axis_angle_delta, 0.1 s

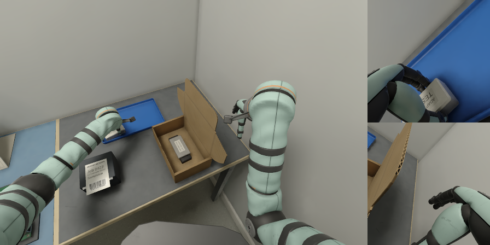R 447 -136 246, 0 0 -100, 100 0 0, 81, tips 13 -10 103, 18 89 104, 3 90 105. L 554 355 21, 0 0 -100, -78 -63 0, 40, tips 13 -13 104, 18 -66 105, 4 -66 105. Base. Camera 102 7 656, 63 5 -77, 7 -100 0

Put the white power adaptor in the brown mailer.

right position: 0.0 0.0 0.0
left position: 0.0 0.0 0.0; gripper: 2.5; thumb: 0.2 -2.9 -0.8; index: -0.1 2.1 -0.5; middle: 0.0 1.4 -0.3
base: 0.0 0.0 0.0
